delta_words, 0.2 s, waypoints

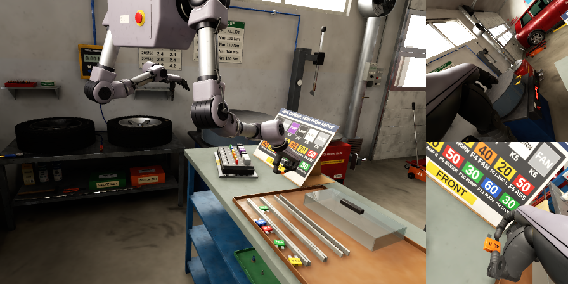R 316 446 1047, -6 100 1, 90 5 42, 14, tips 15 26 108, 22 65 110, 5 44 63, -12 43 55, -28 39 51. L -174 198 1526, 24 88 41, -64 46 -61, 96, tips 15 12 123, 26 -105 124, 5 -106 125, -16 -106 122, -40 -102 103. Base. Camera 508, 2 29 96, 100 -5 0

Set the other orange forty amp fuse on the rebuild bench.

R right 5 down 19 away 61 tipaway 1 ccw 14 tipright 4 close 14t501505499i499492496m500500500r500499500l500499501 L right 0 tipaway 0 B500500500
